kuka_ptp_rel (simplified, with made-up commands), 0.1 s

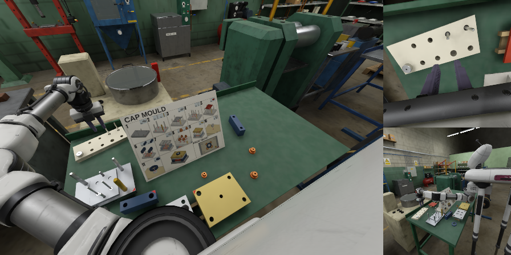R joints -51 101 97 70 -103 -87 -25, 843 173 124, -1 0 -100, 11 -99 0, 28. Torso joints 675. Base. Head -26 47. Camera 242 -35 606, 62 -30 -73, -43 -90 0

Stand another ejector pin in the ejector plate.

PTP_REL {A1 2.64, A2 -0.77, A3 -0.03, A4 -4.39, A5 0.51, A6 -0.46, A7 1.61}
